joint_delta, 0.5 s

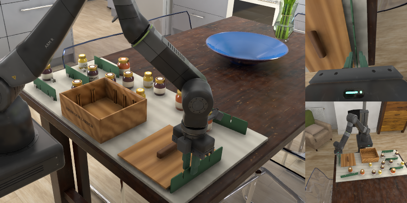R joints 45 52 81 0 47 -45, 394 -426 64, 0 0 -100, 0 -100 0, 18. Torso joints 447. Base. Camera -188 -888 697, 59 63 -50, 74 -67 2

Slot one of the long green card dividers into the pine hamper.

R500505500500495504482 B500500500
